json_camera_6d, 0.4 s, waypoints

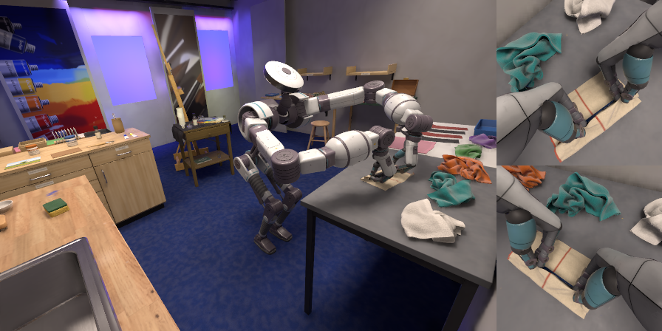R 646 50 1159, -7 45 89, 56 76 -34, 0, tips 21 49 154, 29 65 156, 6 62 154. L 761 12 1206, -30 51 80, -27 -86 44, 0, tips 20 -49 154, 30 -65 156, 6 -63 154. Base. Camera 1407, -8 -91 -41
{"right": {"position": [0.646, 0.050, 1.159], "rotation": [0.824, -0.478, 0.305, 0.563, 0.756, -0.335], "gripper": 0.000, "thumb": [0.021, 0.049, 0.154], "index": [0.029, 0.065, 0.156], "middle": [0.006, 0.062, 0.154]}, "left": {"position": [0.761, 0.012, 1.206], "rotation": [-0.914, 0.083, -0.396, -0.270, -0.855, 0.443], "gripper": 0.000, "thumb": [0.020, -0.049, 0.154], "index": [0.030, -0.065, 0.156], "middle": [0.006, -0.063, 0.154]}, "base": [0.000, 0.000, 0.000]}

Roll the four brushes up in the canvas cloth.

{"right": {"position": [0.650, 0.056, 1.151], "rotation": [0.824, -0.478, 0.305, 0.562, 0.756, -0.335], "gripper": 0.000, "thumb": [0.024, 0.068, 0.147], "index": [0.029, 0.049, 0.149], "middle": [0.007, 0.058, 0.152]}, "left": {"position": [0.765, 0.016, 1.196], "rotation": [-0.914, 0.082, -0.397, -0.269, -0.854, 0.445], "gripper": 0.000, "thumb": [0.022, -0.059, 0.151], "index": [0.029, -0.055, 0.152], "middle": [0.006, -0.061, 0.154]}, "base": [0.000, 0.000, 0.000]}
